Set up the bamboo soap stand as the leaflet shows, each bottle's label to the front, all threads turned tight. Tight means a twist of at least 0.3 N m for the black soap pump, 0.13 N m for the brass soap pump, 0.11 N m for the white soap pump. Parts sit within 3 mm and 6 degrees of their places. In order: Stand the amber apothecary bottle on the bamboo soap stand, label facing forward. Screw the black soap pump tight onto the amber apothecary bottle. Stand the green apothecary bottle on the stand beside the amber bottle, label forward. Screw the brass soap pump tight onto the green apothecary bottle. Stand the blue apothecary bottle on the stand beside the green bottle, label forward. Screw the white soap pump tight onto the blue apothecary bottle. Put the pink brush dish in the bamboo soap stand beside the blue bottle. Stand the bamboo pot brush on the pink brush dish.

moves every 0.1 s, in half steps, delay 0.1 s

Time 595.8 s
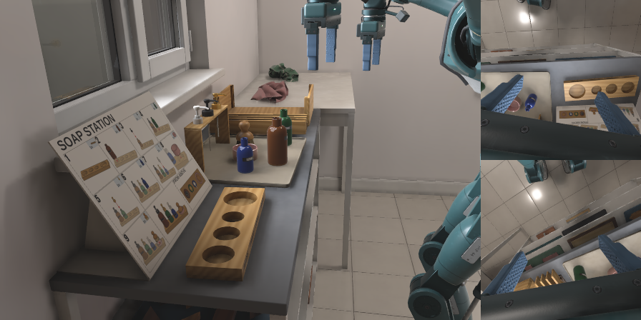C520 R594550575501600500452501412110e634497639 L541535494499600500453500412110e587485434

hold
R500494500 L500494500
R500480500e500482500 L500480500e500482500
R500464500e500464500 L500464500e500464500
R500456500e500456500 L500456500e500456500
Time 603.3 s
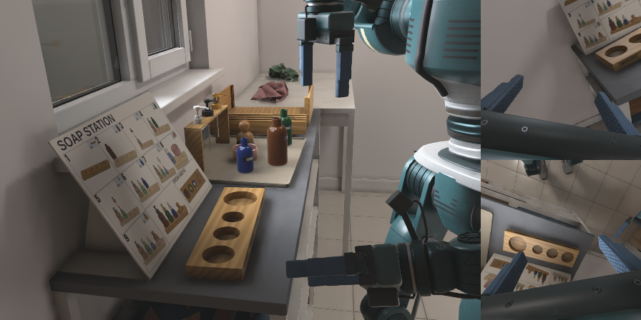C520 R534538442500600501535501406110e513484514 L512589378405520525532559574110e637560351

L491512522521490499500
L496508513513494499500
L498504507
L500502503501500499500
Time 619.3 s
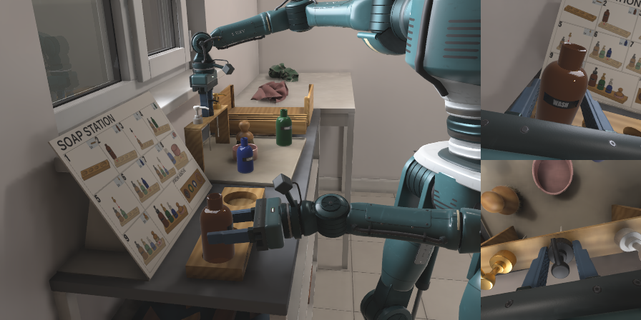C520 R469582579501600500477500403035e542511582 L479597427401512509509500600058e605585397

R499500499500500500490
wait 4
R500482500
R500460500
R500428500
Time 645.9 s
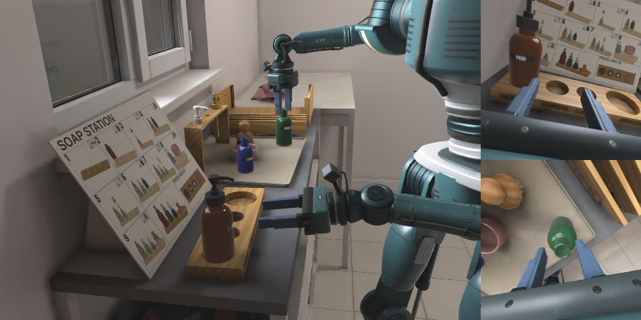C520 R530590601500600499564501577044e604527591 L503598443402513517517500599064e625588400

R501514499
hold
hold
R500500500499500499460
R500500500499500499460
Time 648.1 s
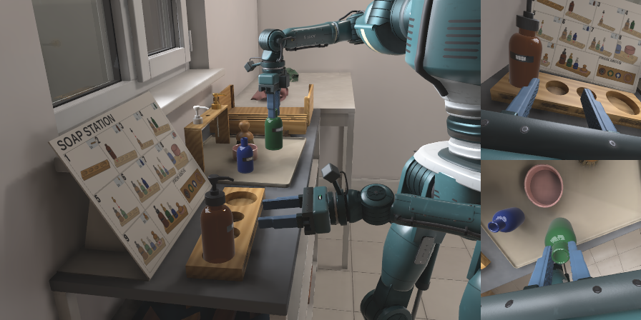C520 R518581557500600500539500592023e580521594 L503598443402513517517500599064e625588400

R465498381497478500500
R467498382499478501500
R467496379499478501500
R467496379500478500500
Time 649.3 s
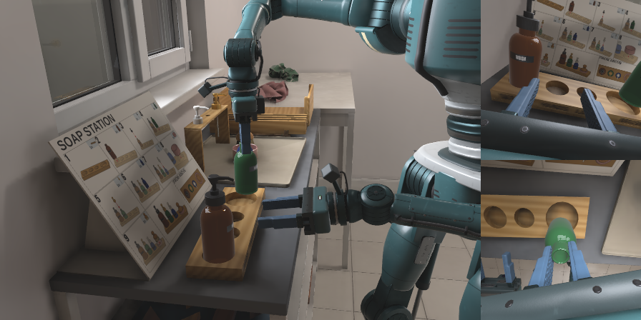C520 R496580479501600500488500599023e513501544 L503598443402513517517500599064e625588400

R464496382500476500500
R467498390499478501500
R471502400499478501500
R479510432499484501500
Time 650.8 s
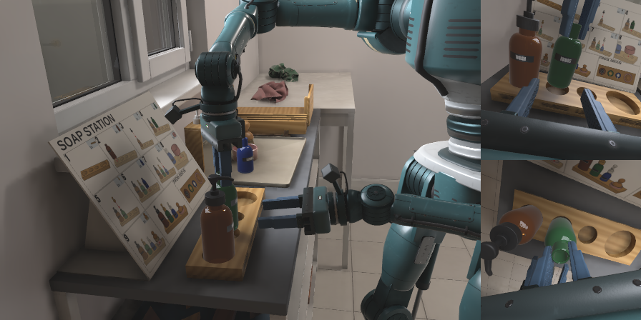C520 R486582446500600500465500594023e508506515 L503599443402513517517500599064e625588400

R500508500500496500500e500496494 L490502501
R501518501 L479502504
R501526501500498500500 L463504508
R503532500500498500500 L452506510
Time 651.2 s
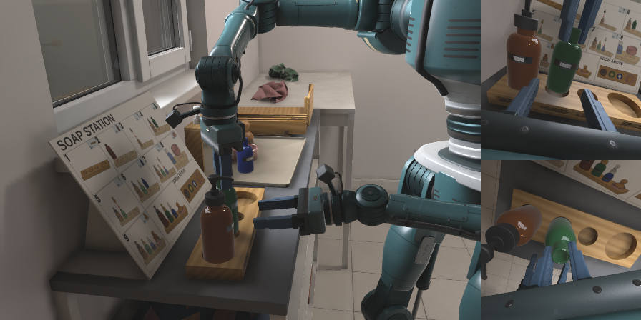C520 R487586446500600500464500593023e508506514 L499599444402512517517500599064e620588402

R500530500 L450506509
R500522500 L455506508499500501500
R500512500 L457506508e460496513
L462506506e460494508
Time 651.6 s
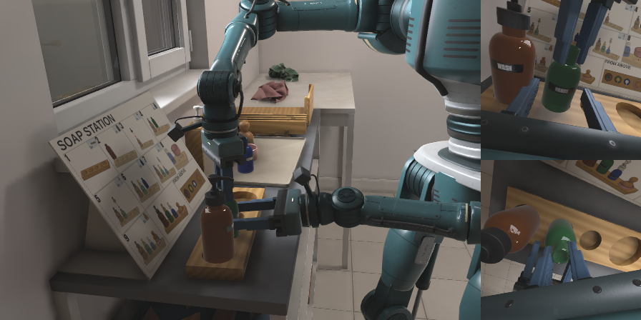C520 R487590446500600500463500593023e508509513 L488600446402512517517500598064e611587406

L467504504e469494505
L477504505e476494504
L489502503
L497502500
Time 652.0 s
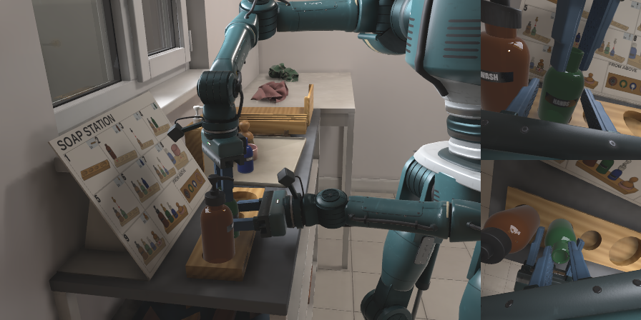C520 R487590446500600500463500593023e508509513 L483601447402512517517500598064e606586407

hold
L500500500
R501504501500500500523
hold
hold
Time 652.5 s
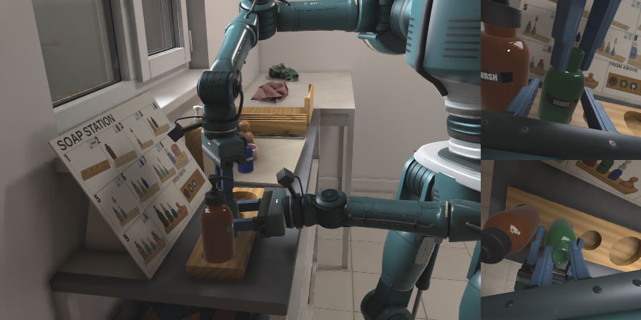C520 R487591446500600500463500593029e508509513 L483601447402512517517500598064e606586407

hold
hold
hold
R500496500 L500500500500500500460
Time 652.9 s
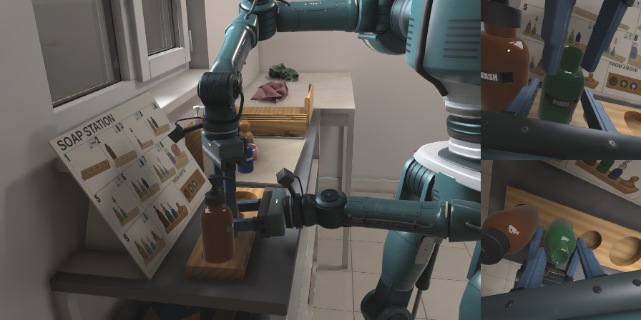C520 R487591446500600500463500593046e508509514 L483601447402512517517500598064e606586407

R499484501 L500500500500500500460
R498468507500498500500 L500500500500500500460
R498450530500488500500 L500500500500500500460
R496444559500476500500 L500500500500500500490
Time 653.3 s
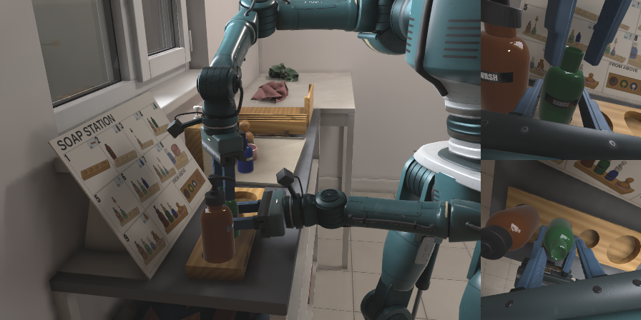C520 R487586447500600500461500592046e508506517 L483601447402512517517500598053e606586407

R493456590500462500500 L500500500500500500490
R492478610500454500500 L500500500500500500490
R491488620501452499500
R492488619501452499503
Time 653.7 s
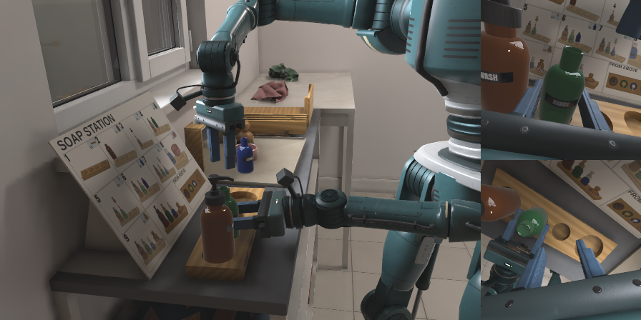C520 R485578468500600499436500577046e512502539 L483601447402512517517500598052e606586407

R492488619501450501500
R491488617501452501500e544494589
R489488619501452499500
R491488620501450499500
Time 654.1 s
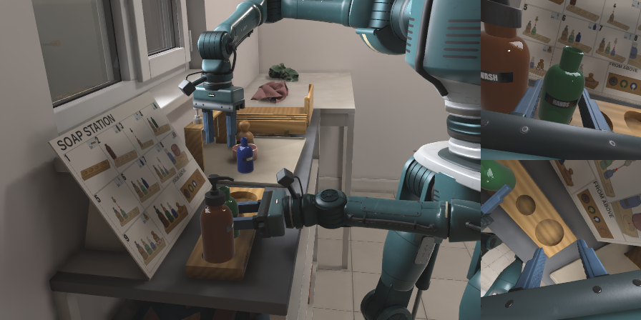C520 R483575495499600500412500548049e522502560 L483601447402512517517500598052e606586407

R492490619501450499500
R492488619501452499500
R492488619503452500500
R491488620501450501503
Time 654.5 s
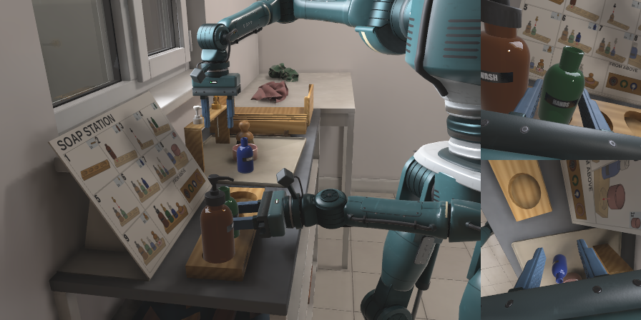C520 R481572521500600500401500513049e535505576 L483601447402512517517500598052e606586407

R489488619500450500500
R491488620501452499500
R491488620503450500500
R492488619503450500500
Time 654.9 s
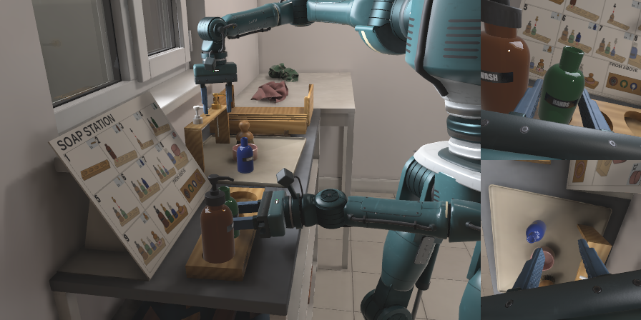C520 R479570548500600499403500476052e547509584 L483601447402512517517500598052e606586407

R492488619501450499500
R491488617501452499500
R492490619501452499500
R492490619503450500500
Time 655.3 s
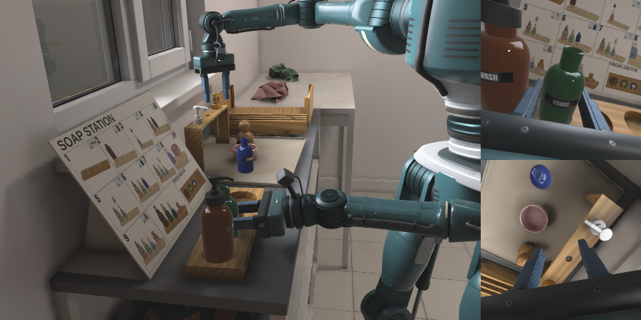C520 R477567574500600499419500442052e552510587 L483601447402512517517500598052e606586407

R491490612503450500500
R491492600501452499500
R493500571500466500500
R496508540501480501500
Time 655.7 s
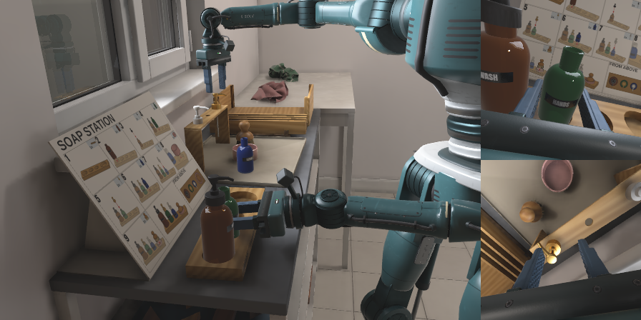C520 R476565597501600499444500417052e550510586 L483601447402512517517500598052e606586407

R497506517
hold
hold
hold
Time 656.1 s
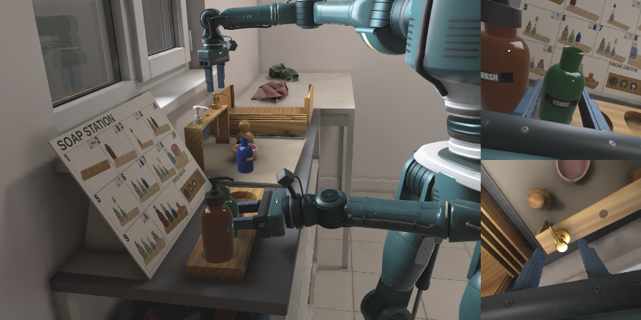C520 R475566601500600500449500414052e549510586 L483601447402512517517500598052e606586407

R499508499
R497520500
R497534503
R497544503501500499497
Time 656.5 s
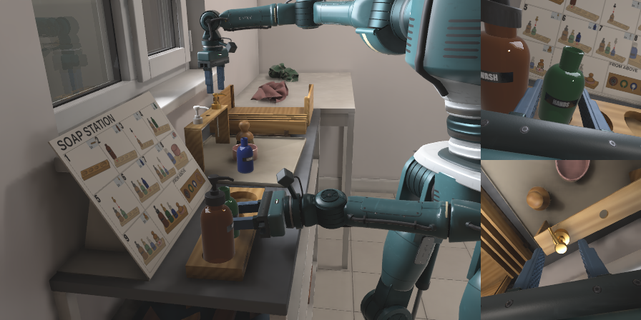C520 R475569601500600500449500414052e548510585 L483601447402512517517500598052e606586407

R499548501
R500546500
R500534500
R500522500
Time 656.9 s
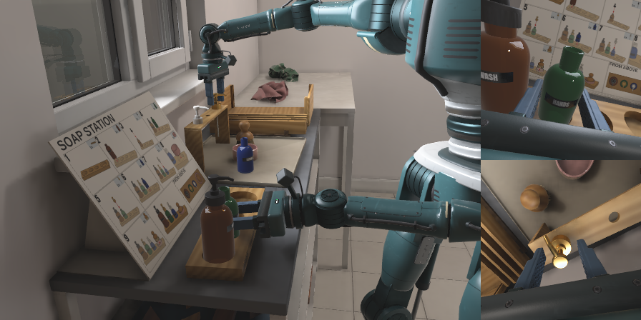C520 R475580601501600500449501414049e546511584 L483601447402512517517500598052e606586407

R500510500
hold
hold
R500500500500500500460
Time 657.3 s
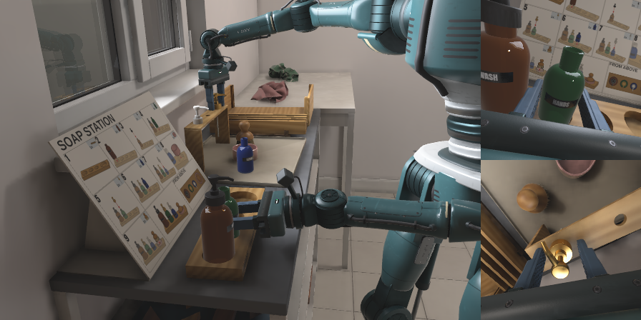C520 R474582601501600500449501414049e546512584 L483601447402512517517500598052e606586407

R500500500500500500460
R500500500500500500460
R500500500500500500465
hold
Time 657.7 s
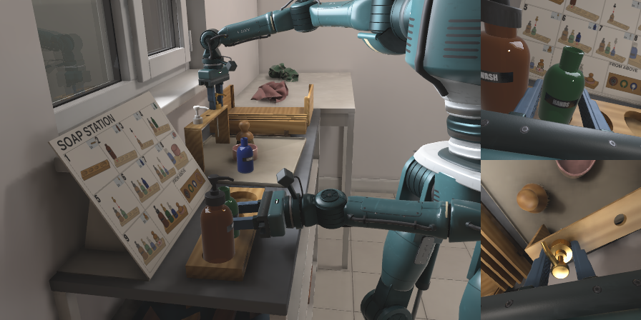C520 R474582601501600500449501414031e546512584 L483601447402512517517500598052e606586407

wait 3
R500482500
R500460500
R500430500
R499402499
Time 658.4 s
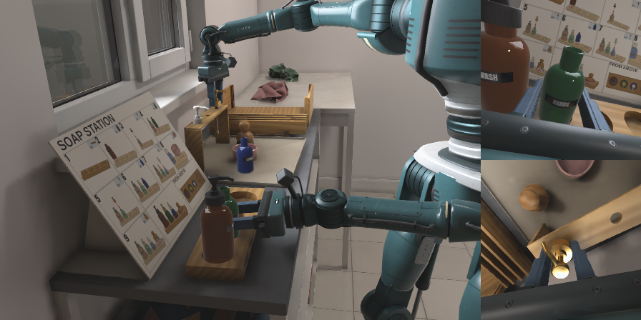C520 R475575601501600500449501414031e548510585 L483601447402512517517500598052e606586407

R502384493
R507386482
R526426447499500499500
R545470412
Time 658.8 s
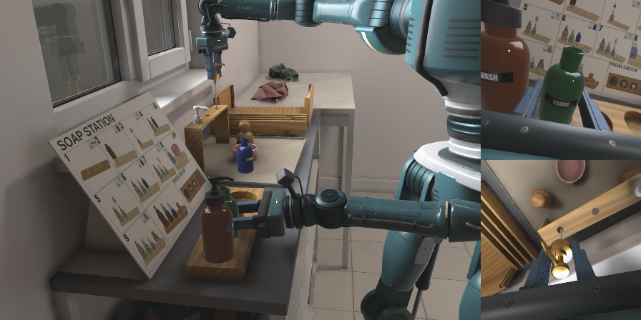C520 R476552597500600500449500414031e551509587 L483601447402512517517500598052e606586407

R549496392
R545504379
R533506373
R522506370497498500500
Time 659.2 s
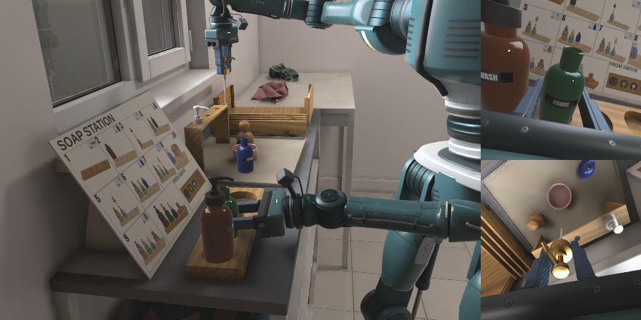C520 R486550574500600501449501414031e558511590 L483601447402512517517500598052e606586407

R511508367
R502508367
R498506368e441478471 Le499500499
R498506368
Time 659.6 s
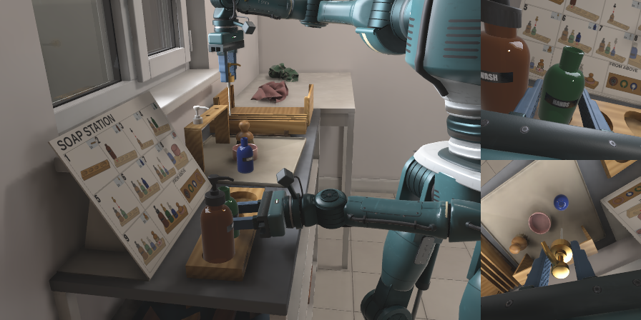C520 R488551546500600500450501414031e548508585 L483601447402512517517500598052e606586407

R498504371
R500508370
R498506368
R500506370497498500500e429472427
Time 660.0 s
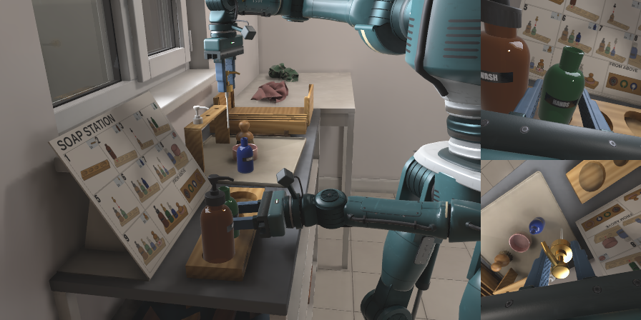C520 R487552517501600501450501414031e533503573 L483601447402512517517500598052e606586407

R498506371
R498504371
R498506371
R498506371
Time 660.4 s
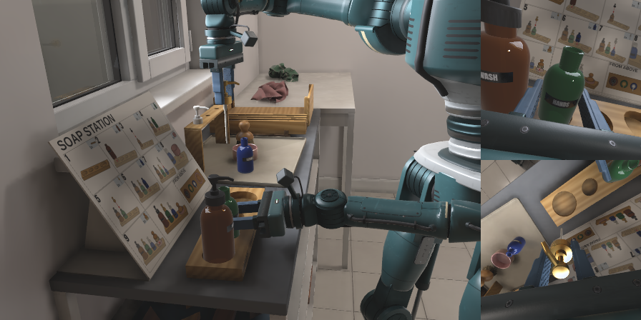C520 R487554489501600500450501413031e518498554 L483601447402512517517500598052e606586407

R498504374
R497504373e465490389
R497506378499498501500
R498508388
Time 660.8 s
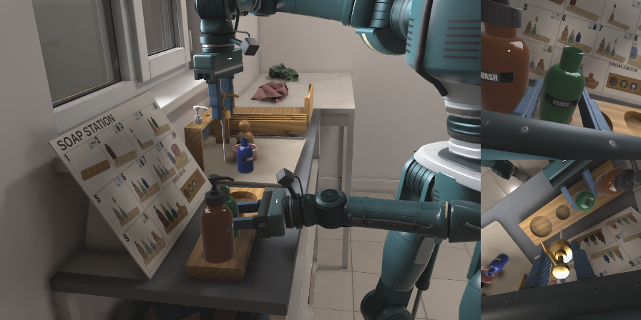C520 R487555461501600500450501413031e510497529 L483601447402512517517500598052e605586407

R499512418
R498516455
R497512483
R499504496
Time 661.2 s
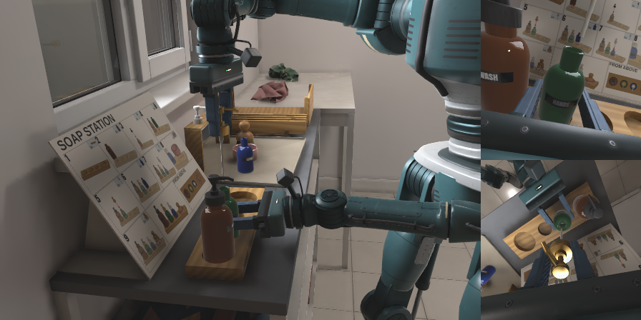C520 R487558446501600500451500413031e509499518 L483601447402512517517500598052e606586407

hold
hold
R500506503500504500500
R500514506500506500500
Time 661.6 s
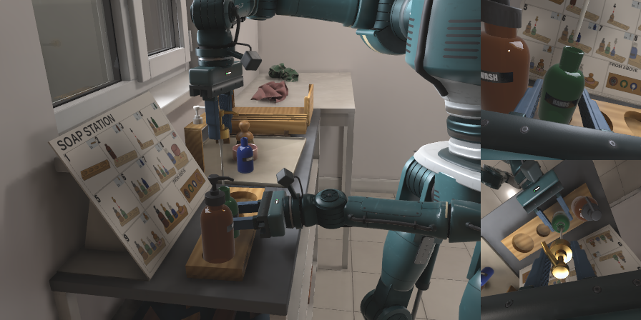C520 R487558446500600500450500414031e509499518 L483601447402512517517500598052e606586407

R499524504500504500500
R499534501
R500552500
R501568499
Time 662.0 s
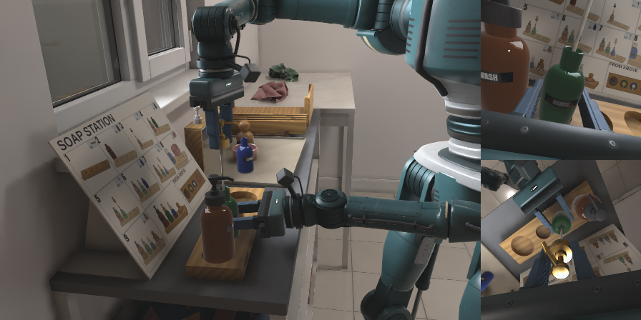C520 R487566446500600500448500415031e508503518 L483601447402512517517500598052e606586407

R500574500
R500572500
R500552500
R500532500
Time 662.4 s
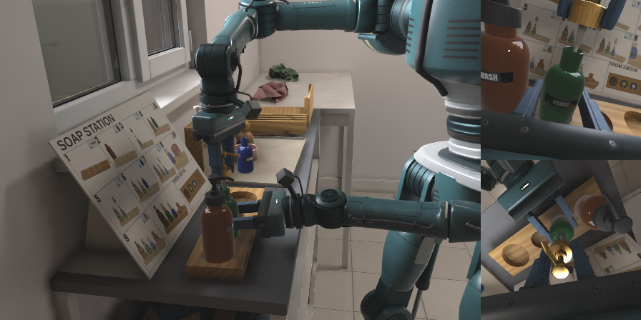C520 R487581446500600500448500415031e508510517 L483601447402512517517500598052e606586407

R501514499
R500506497
hold
hold
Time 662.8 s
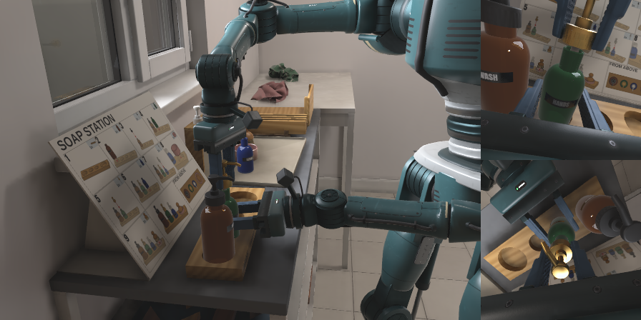C520 R487583446500600500448500415031e508511516 L483601447402512517517500598052e606586407

hold
R500504500
R499512499
R499516499
R500516500
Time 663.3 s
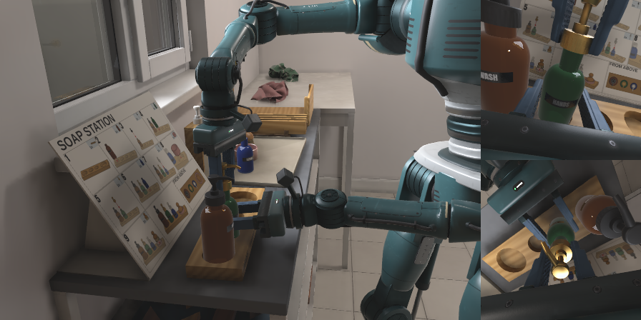C520 R486585445500600500448500415031e508512516 L483601447402512517517500598052e606586407

R501510501
R500504500
hold
hold
R500504500500530500500e500492497
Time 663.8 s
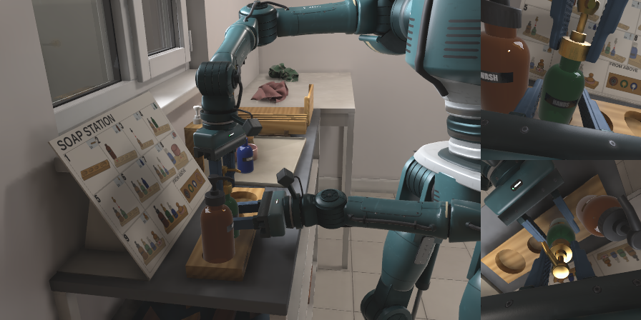C520 R486586445500600500448500415031e508513515 L483601447402512517517500598052e606586407

R500504500500562500500
R497504500499582501500
R497504500499598501500
R497504500499604501500
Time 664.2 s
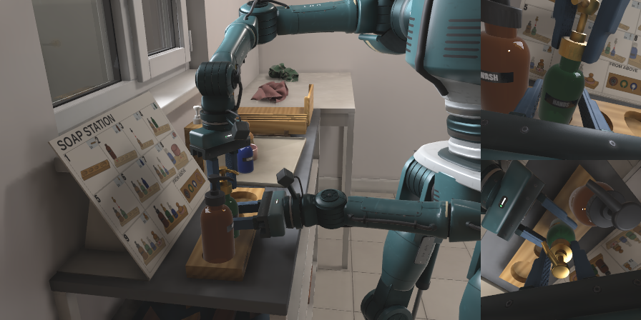C520 R486586445501600500414501448031e508512515 L483601447402512517517500598052e605586407

R496502501499606501500
R496502501500606500500
R496502501501604501500
R496502501500604503500e499494499
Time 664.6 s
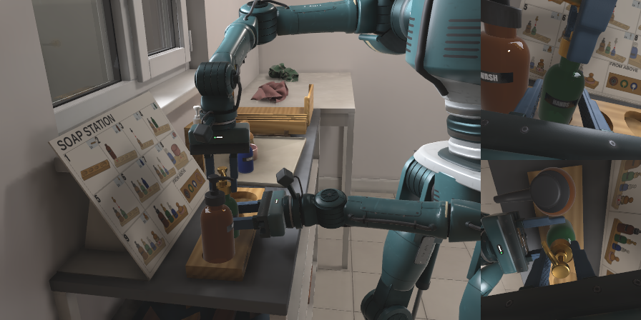C520 R486586445501600500403501525031e508512515 L483601447402512517517500598052e605586407

R496502504500604503500
R496502504500604500500
R494502506500606500500
R496502504501604501500e500490497
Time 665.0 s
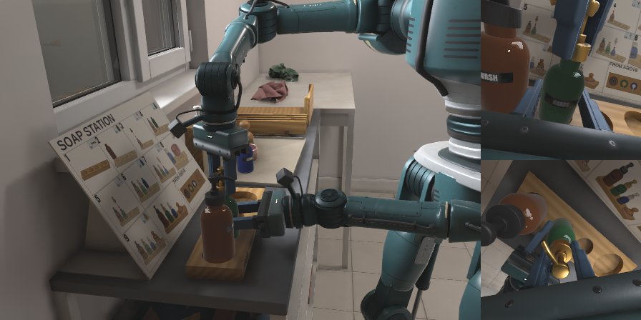C520 R486586445501600499449501586031e508511515 L483601447402512517517500598052e605586407

R497502506501604501500
R497502506501606501500
R497502506501606499500
R497502506501606499500
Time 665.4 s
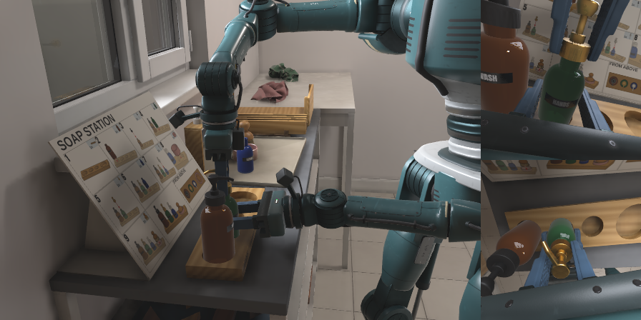C520 R486586446500600499524501597031e508510515 L483601447402512517518501598052e605586407

R498502507503604500500
R500502506503604500500e501490499
R500500506501602499500 L501500499503500500500
R500500506501588499500
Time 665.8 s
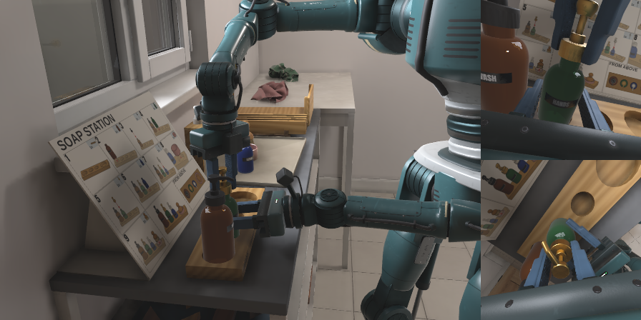C520 R486587446500600499586500551031e508509515 L483601447402512517518501598052e605586407

R501500504500570500500 L500500497
R500500503500542500500
R500500503
hold
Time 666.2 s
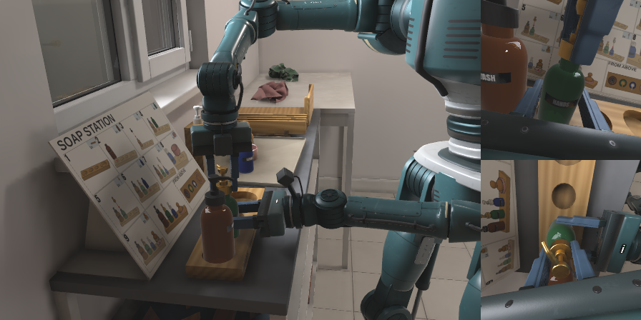C520 R486587446500600500599500510031e508508515 L483601447402512518518501598052e605586407

hold
R500500503501500499519
hold
R501500501500500500500
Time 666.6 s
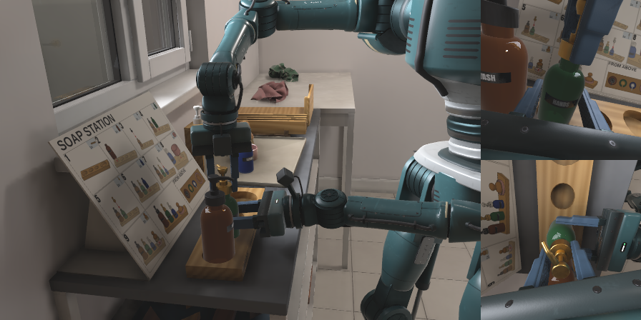C520 R486587446500600500600500510040e508508515 L483601447402512518518500598052e606586407

hold
hold
hold
R499492499500480500500
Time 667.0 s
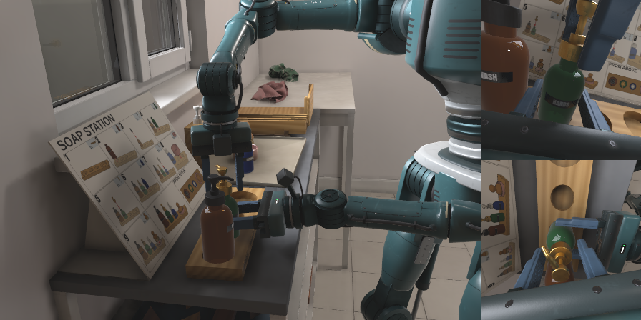C520 R487587447500600500600500510050e508508515 L483601447402512518518500598052e606586407

R499476499500444500500
R499464499500416500500
R499458499500398500500
R499456499500390500500
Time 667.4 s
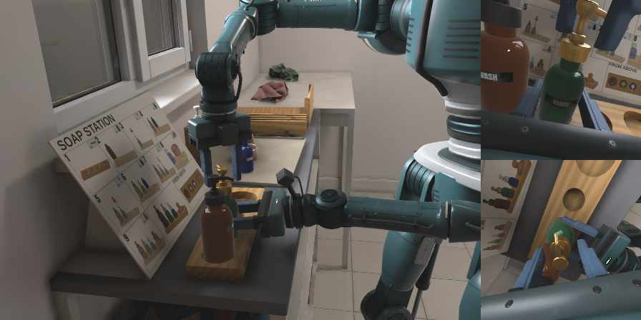C520 R486580446500600500577500563050e508506516 L483601447402512518518500598052e606586407

R499458499500390500500e501478501
R500470497501390501500
R500486497501386501500
R500498500500386500500
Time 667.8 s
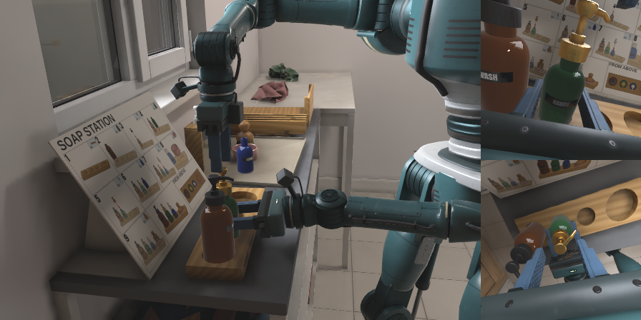C520 R486573446500600500504500600050e508503517 L483601447402512518518500598052e605586407

R499502501500388500500
R500500500500388500500
R501500499500388500500
R500508500500388500500
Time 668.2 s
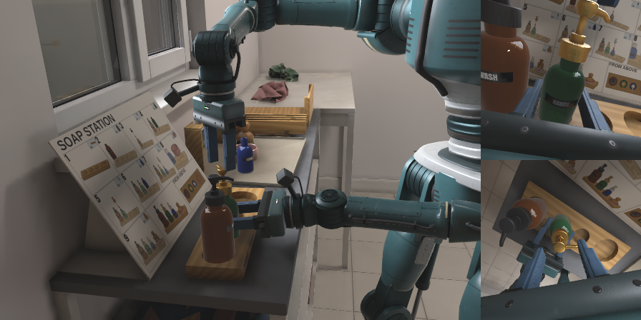C520 R486573446500600500427500569050e508505517 L483601447402512518518500598052e606586407

R500522500501386501500
R499536501501388501500
R500548500500388500500
R500550500500392500500
